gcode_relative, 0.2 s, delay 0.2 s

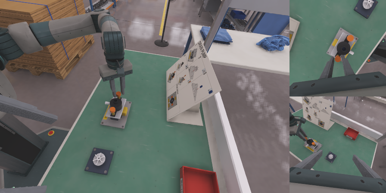R 527 -127 318, 54 25 -80, 42 -91 0, 128. L 556 231 106, 0 0 -100, -78 -62 0, 32. Base. Camera 714 -188 590, -4 66 -75, 98 16 8

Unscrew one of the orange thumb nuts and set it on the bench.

T2 G91 G1 X-0.3 Y0.4 Z-0.1 A-0.1 B0.0 C-24.0 S31.7
